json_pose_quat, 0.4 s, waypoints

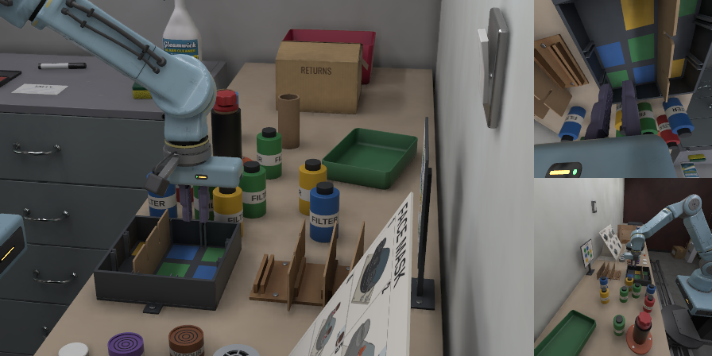R 565 14 109, 0 0 -100, -100 1 0, 14. Camera 864 -1003 643, -16 90 -41, 99 17 -1
{"arm": {"position": [0.565, 0.014, 0.109], "rotation": [0.001, 0.704, -0.711, 0.002], "gripper": 0.014}}

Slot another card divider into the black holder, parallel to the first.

{"arm": {"position": [0.712, 0.014, 0.099], "rotation": [-0.001, 0.704, -0.710, 0.003]}}
